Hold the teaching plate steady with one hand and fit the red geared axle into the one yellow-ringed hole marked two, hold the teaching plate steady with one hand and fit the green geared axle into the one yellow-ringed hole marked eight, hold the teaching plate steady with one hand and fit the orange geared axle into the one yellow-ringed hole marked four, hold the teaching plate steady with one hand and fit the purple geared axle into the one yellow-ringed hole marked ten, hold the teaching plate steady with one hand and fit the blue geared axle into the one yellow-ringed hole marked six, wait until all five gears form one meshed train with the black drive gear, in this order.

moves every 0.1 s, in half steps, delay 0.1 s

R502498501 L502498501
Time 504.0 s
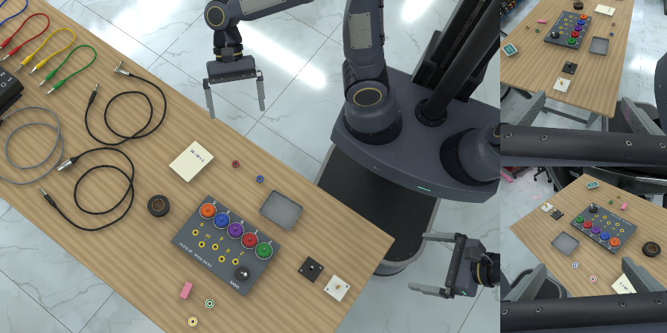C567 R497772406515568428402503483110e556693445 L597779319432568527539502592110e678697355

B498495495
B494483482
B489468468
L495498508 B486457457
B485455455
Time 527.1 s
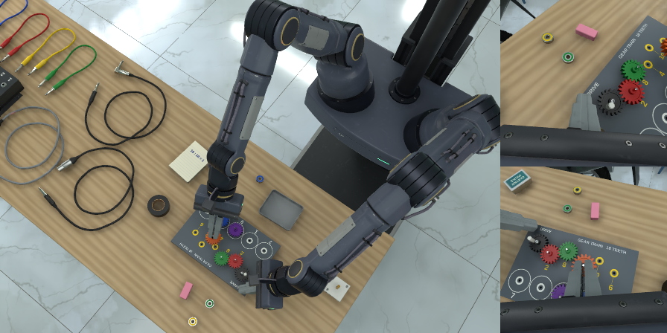C567 R483813340485582445403500526003e516712425 L500826310439579502502500600000e589737351

R503522497
R502514501
R502506501
hold
hold
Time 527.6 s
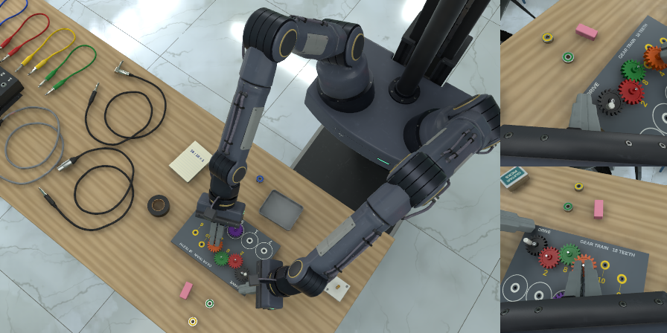C567 R483819338485582445403500526003e515715422 L500826310439579502502500600000e589737351

R500500500
R499502502500498500500
R501506503
R501508503
R502506501500498500500
R502504501500496500500
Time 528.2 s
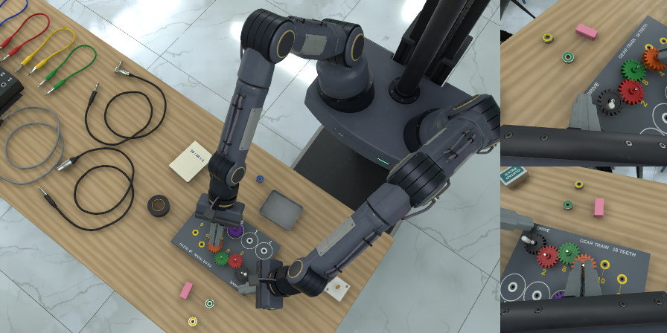C567 R483820338485582444403500525003e514716422 L500826310439579502502500600000e589737351

R502502501500494500500
R501500503499492502500
R502500501500492500500
R502500501500492500500
R502502501
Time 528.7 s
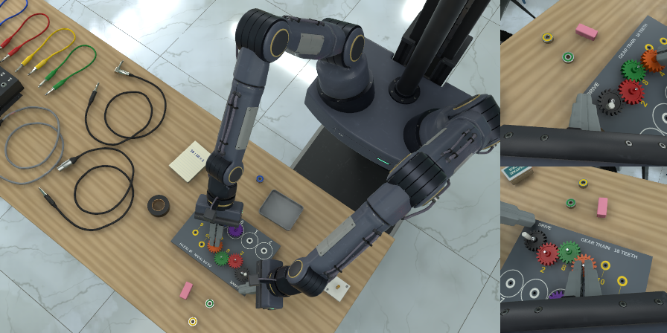C567 R483821338489582444402500520003e511718423 L500826310439579502502500600000e589737351

R502504501
R502508501
R502508501
R502504501500498500500
hold
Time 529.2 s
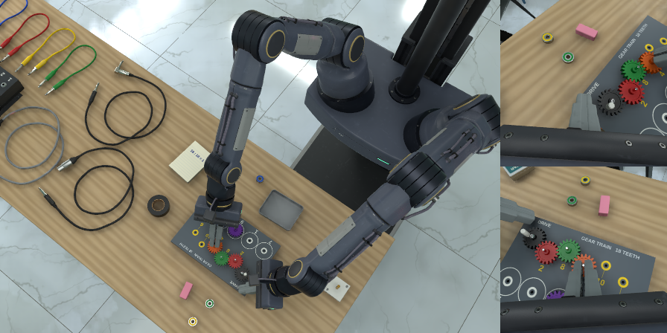C567 R483823338490582443402500518003e509719423 L500826310439579502502500600000e589737351

R502500501500500500500
hold
R502500501500500500516
hold
hold
hold
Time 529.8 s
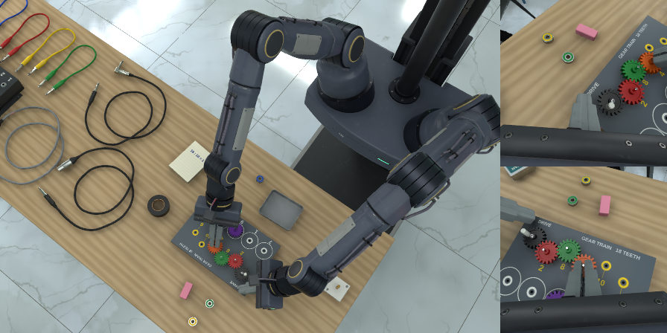C567 R483823338490582443401500517003e509719424 L500826310439579502502500600000e589738351

hold
hold
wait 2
R502490501
R504480502
R508466506
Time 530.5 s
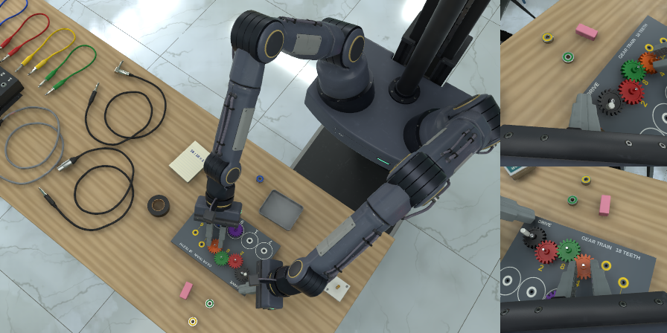C567 R483822338490582443401500517019e509719424 L500826310439579502502500600000e589737351

R517460512500498500500
R535468529
R553488544500498500500
R553502544
R543508537499498502500
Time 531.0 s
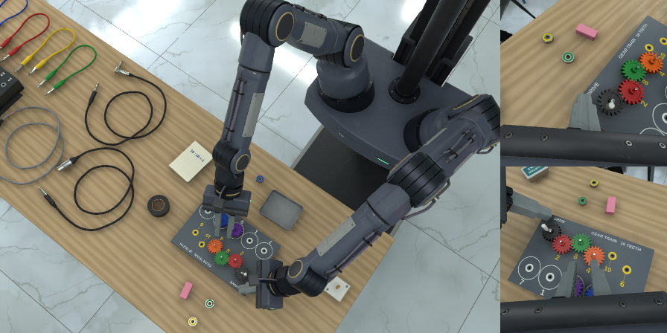C567 R490815344491582443401500516019e514711430 L500826310439579502502500600000e589738351

R527512523
R512514508500498500500
R504512502
hold
hold
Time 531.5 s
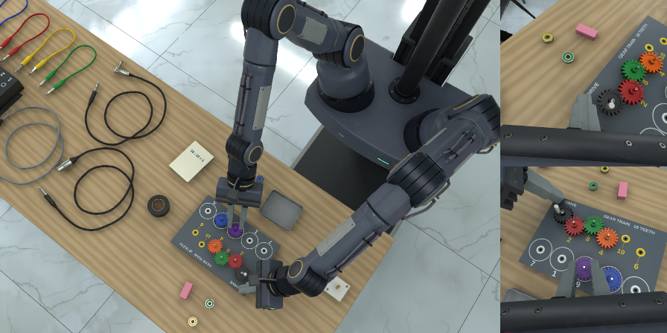C567 R496819349491581442401499514019e514710432 L500826310439579502502500600000e589738351

hold
R502506501
R502514501
R502518501
R502516501
R502510501
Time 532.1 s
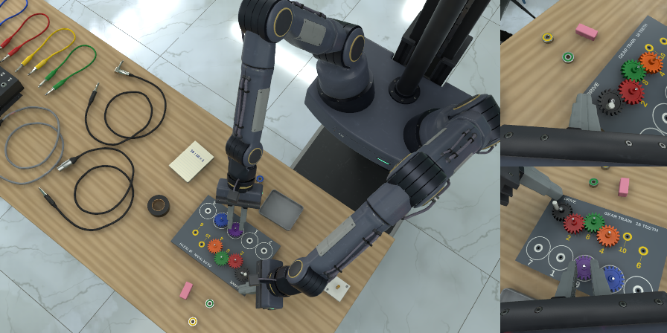C567 R496821349491581442401500514019e512712431 L500826310439579502502500600000e589738351

hold
hold
R502498501500500500481
hold
hold
hold
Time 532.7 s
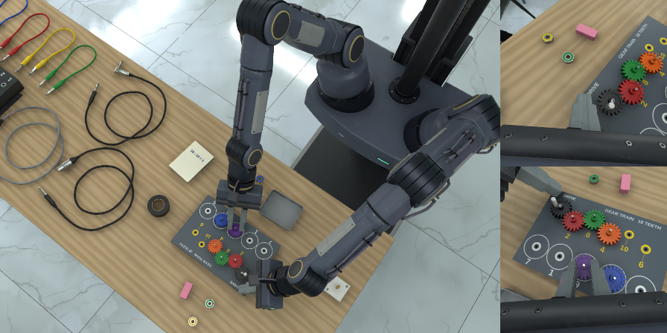C567 R496823349491581443401500514016e511713430 L500826310439579502502500600000e589738351

hold
hold
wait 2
R502492501
R502486501
R502478501
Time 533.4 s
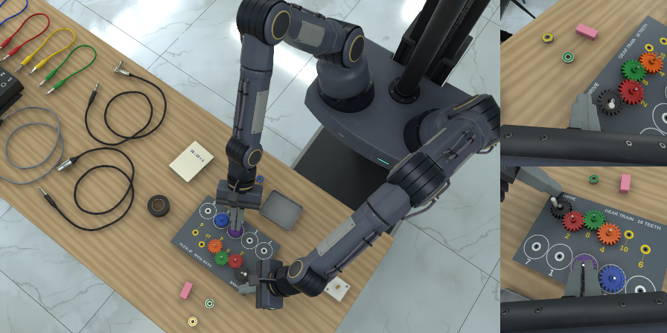C567 R496822349491581443401500514003e512713430 L500826310439579502502500600000e589738351

R500470500
R491460496500502500500
R476454489500504500500
R448468479500506500500e494506499
R426486469500506500500
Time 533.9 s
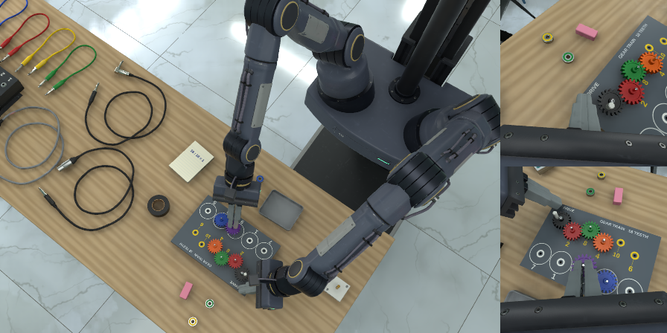C567 R494814348491581443401500516003e516708433 L500826310439579502502500600000e589738351

R421500466500506500500
R428506470500506500500
R452520480
R478530490
R493526497
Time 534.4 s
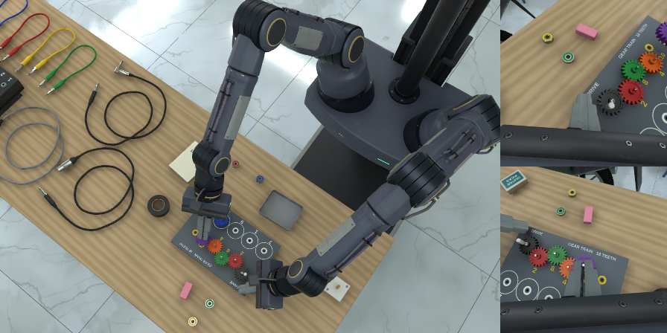C567 R475814340489582444402500520003e509716428 L500826310439579502502500600000e589737351

R500514500
R502504501
hold
hold
R502502501
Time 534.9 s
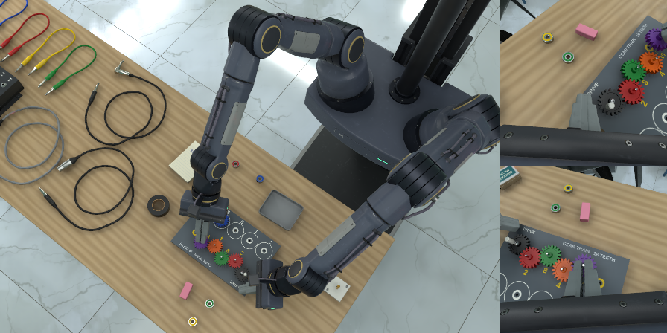C567 R474818340488582443402500521003e507719427 L500826310439579502502500600000e589737351

R502504501500502500500
R502506501
R503508499
R502508501
R502504501500498500500
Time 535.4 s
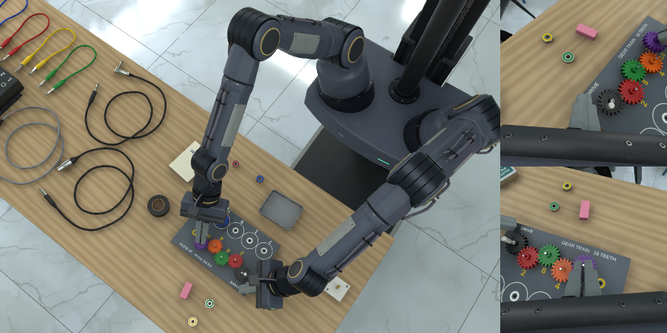C567 R474820340488582444402500521003e507720426 L500826310439579502502500600000e589738351

R501502503500494500500
R502500501499492502500
R502500501500490500500
R502500501500492500500
R502502501500494500500
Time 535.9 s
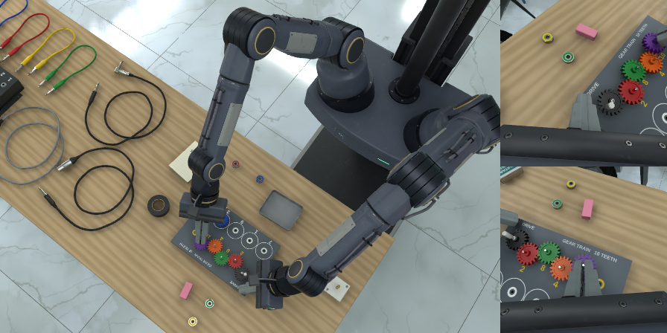C567 R474821340491582443401500515003e504721427 L500826310439579502502500600000e589738351

R502504501
R502506501
R502506501
hold
hold
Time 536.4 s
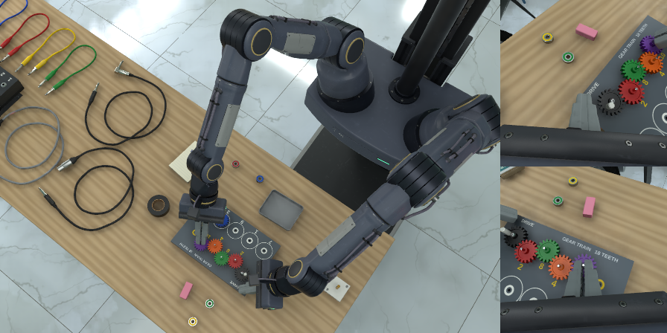C567 R474823340492582443401500513003e503723428 L500826310439579502502500600000e589737351

hold
R502500501500500500516
hold
hold
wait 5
R503488499
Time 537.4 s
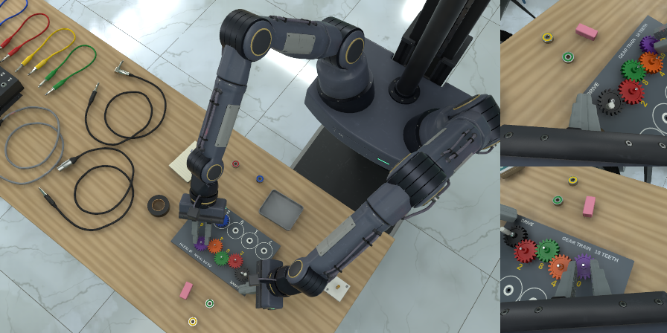C567 R474823340492582443401500513019e503723428 L500826310439579502502500600000e589738351

R504476502
R510464511500502500500
R520460524500506500500
R535472544500508500500
R548490559500508500500
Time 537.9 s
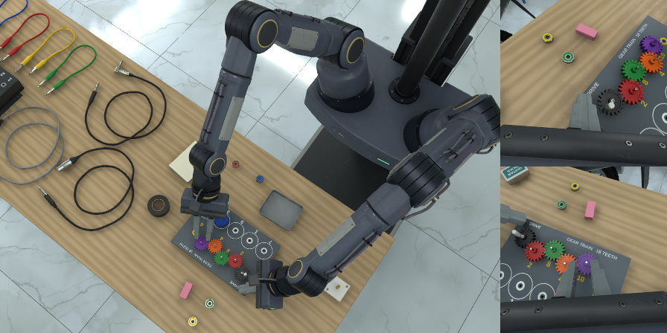C567 R476816342491582443401500516019e507717430 L500826310439579502502500600000e589738351

R548502559500508500500
R541508549500506500500
R527514532
R511516514
hold
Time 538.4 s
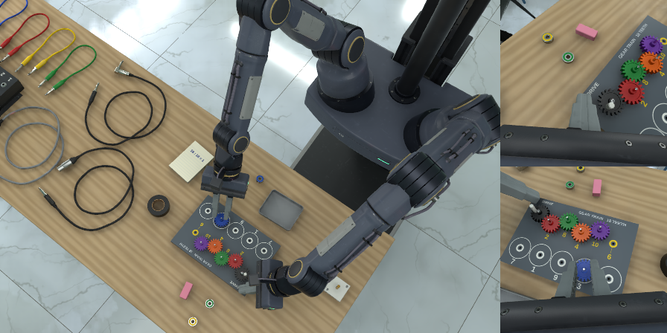C567 R487817356488581443402500521019e511710438 L500826310439579501502500600000e589738351

R502504501
hold
R502498501
R502498501
R502506501
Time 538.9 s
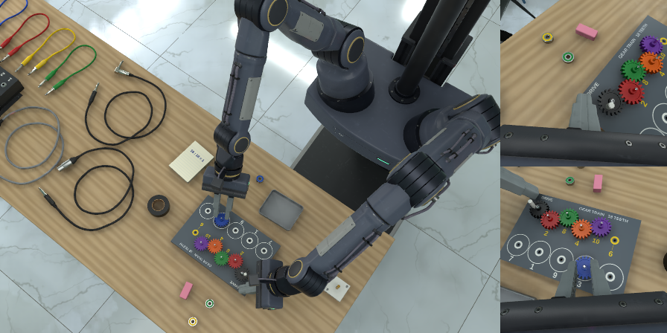C567 R487819356488581443402500521019e510711437 L500826310439579502502500600000e589738351

R502514501
R502518501
R502516501
R502510501
hold
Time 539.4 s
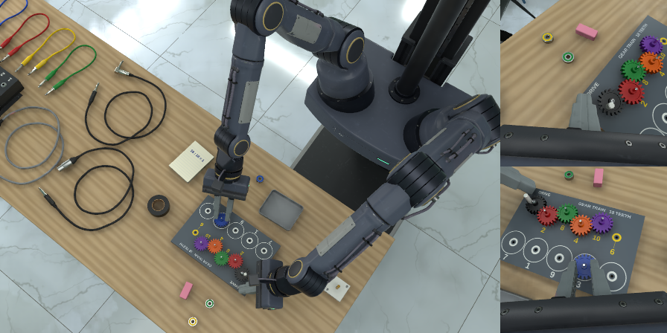C567 R487823356488582443402500521019e508713436 L500826310439579502502500600000e589738351

hold
R502498501502502501481
hold
hold
hold
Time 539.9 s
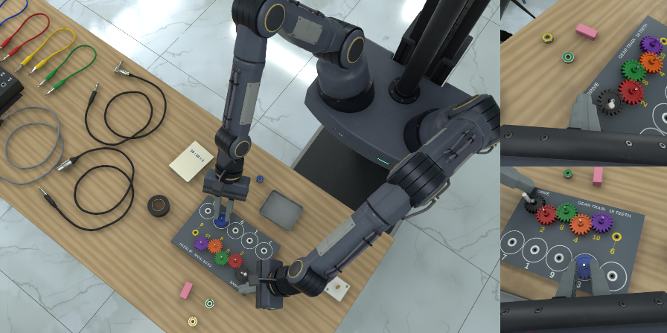C567 R487823356487582444402500522010e509713435 L500826310439579502502500600000e589738351

hold
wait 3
R503494499
R503486499
R502476501
R500470500
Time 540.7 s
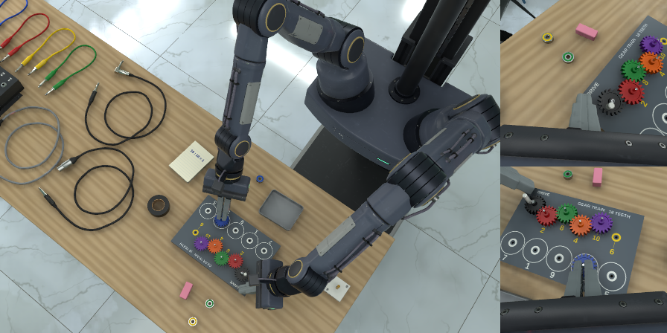C567 R487822356487582444402500522003e510712435 L500826310439579502502500600000e589738351

R495462498
R482458492500502500500
R461468480500504500500e498502499
R443484472499506502500e482520487
R434498470499506502500e475528478
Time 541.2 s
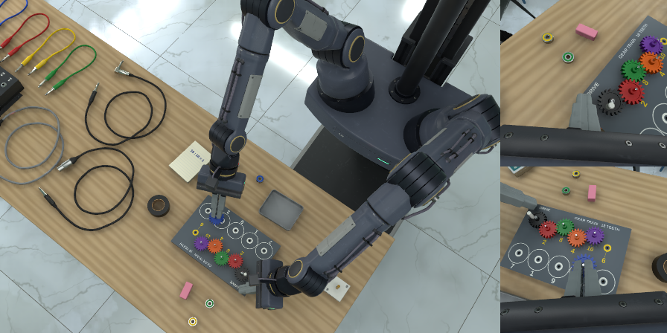C567 R483813354487582444403500523003e513709437 L500826310439579501502500600000e589738351

R446510473498504499500e477530474
R464520483e477530478
R485526493e482524485
R496522498e487516490
R503514499e492510494
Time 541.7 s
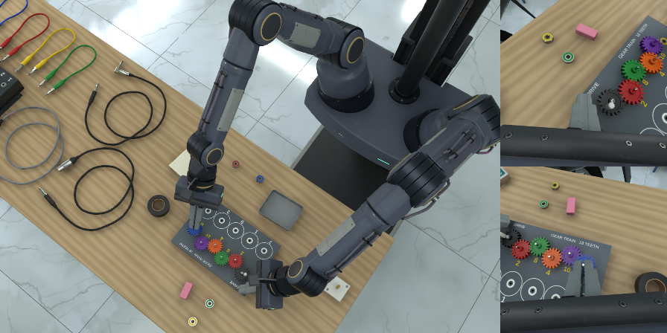C567 R470816348485582444404500526003e507716432 L500826310439579502502500600000e589737351

Re497506497
hold
hold
R502498501
R502500501
R502502501500502500500
